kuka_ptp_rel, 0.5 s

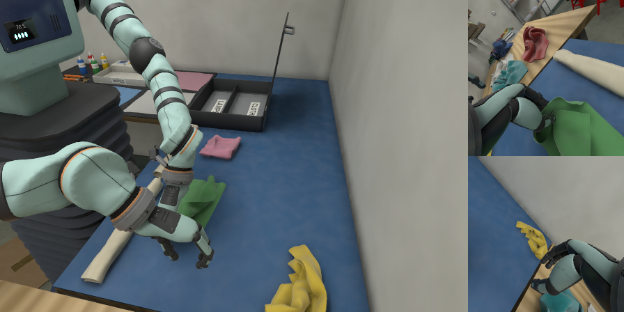R joints 30 55 -39 99 52 -64 59, 519 -286 133, 6 1 -100, 99 9 7, 32, tips 12 17 104, 18 62 105, 3 62 105. L joints 62 -10 -64 34 90 -59 -29, 425 -167 40, 0 14 -99, 0 99 14, 0, tips 14 -35 103, 18 -46 104, 4 -48 104. Torso joints 356. Base. Camera 662 -528 527, -21 79 -58, 97 25 0

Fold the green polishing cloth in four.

R: PTP_REL {A1 0.02, A2 0.04, A3 0.01, A4 0.05, A5 0.04, A6 -0.05, A7 0.03}
R: GRIP(32.1)
L: PTP_REL {A1 0.49, A2 -0.10, A3 -1.10, A4 -0.36, A5 1.08, A6 0.56, A7 -0.12}
